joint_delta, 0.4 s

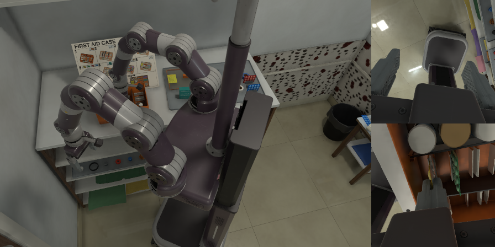R joints 3 42 34 79 0 25 -38, 477 -209 87, 0 0 -100, 57 -82 0, 3. L joints -2 23 20 108 0 29 2, 419 180 212, 0 0 -100, 0 -100 0, 94. Torso joints 816. Base. Camera -130 559 1168, 20 -57 -80, -93 -36 2

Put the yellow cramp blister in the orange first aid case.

R500510501494500496500497 B500500500
